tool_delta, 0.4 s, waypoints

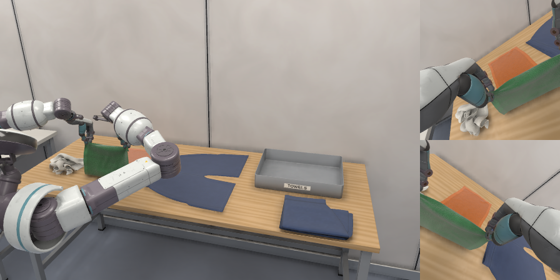R -461 779 1765, 0 100 0, 29 0 96, 0, tips 23 53 152, 30 70 155, 6 63 153. L -687 783 1836, 1 100 0, -30 0 -95, 1, tips 21 -50 151, 30 -71 153, 6 -71 154. Base. Camera 1799, -1 40 92, 100 2 0

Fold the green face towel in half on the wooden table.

R500474523500500500500t500511496i500487495m500499500 L500525523500500500499t502494498i500505498m500501500 B500500500
